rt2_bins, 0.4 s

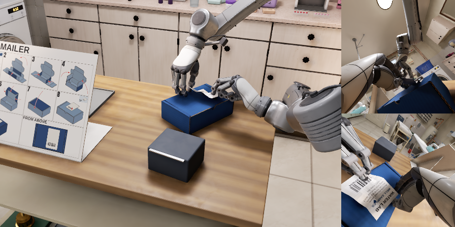R 760 -155 882, -1 -1 -100, 38 92 -2, 19, tips 15 31 133, 25 65 134, 7 67 134, -11 45 65. L 652 -130 904, 87 -24 -44, -42 12 -90, 0, tips 18 -49 133, 25 -58 135, 6 -54 133, -11 -46 60. Base. Camera 505 858 1410, 25 -82 -51, -95 -30 1

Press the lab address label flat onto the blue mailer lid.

0 128 128 128 128 128 128 212 128 130 128 128 128 128 128 127 128 128 128 129 129 128 137 128 128 128 255 126 137 132 129 123 131 128 124 131 127 127 128 128 128 128
